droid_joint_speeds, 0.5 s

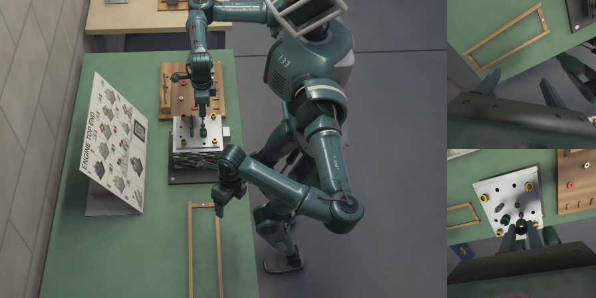R joints 88 11 -83 104 89 -97 92, 367 28 208, 0 0 -100, 0 -100 0, 24. L joints 122 97 -114 128 -88 98 -9, 300 396 211, 0 -1 -100, -66 -75 1, 82. Torso joints 437. Base. Camera 367 1119 1382, -4 -62 -79, -100 6 1

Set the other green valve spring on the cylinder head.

[-0.11, 0.00, -0.06, 0.00, -0.12, 0.06, -0.01, 0.81, 0.00, 0.01, -0.03, 0.00, -0.02, -0.02, 0.00, 0.26, 0.008, 0.000, 0.000, 0.000]
